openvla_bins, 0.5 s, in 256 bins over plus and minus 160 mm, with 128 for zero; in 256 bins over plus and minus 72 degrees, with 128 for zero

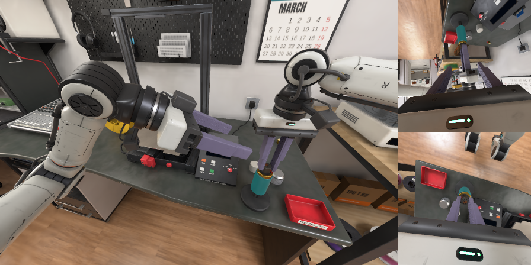R 198 95 392, 0 83 55, -99 -6 10, 24. L 77 15 302, 85 28 44, -24 -54 81, 80. Base. Camera 1199, 0 -83 -55

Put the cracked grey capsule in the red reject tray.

136 113 114 128 131 130 24 128 128 128 128 128 128 160 128 128 128
